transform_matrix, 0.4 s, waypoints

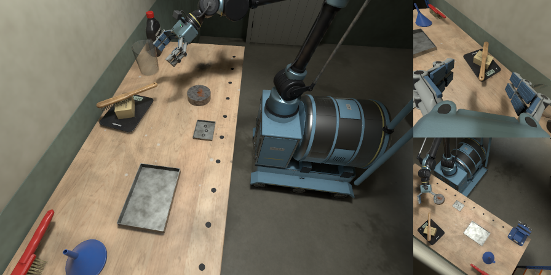R 841 273 236, 65 53 -55, 63 -78 -1, 120. Camera 528 1043 735, 11 -60 -79, -99 -16 -2
matrix: 0.432 0.626 0.650 0.841 0.339 -0.780 0.526 0.273 0.836 -0.007 -0.549 0.236; gripper: 0.120

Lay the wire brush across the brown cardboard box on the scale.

matrix: 0.430 0.626 0.651 0.839 0.338 -0.780 0.527 0.272 0.837 -0.006 -0.547 0.237
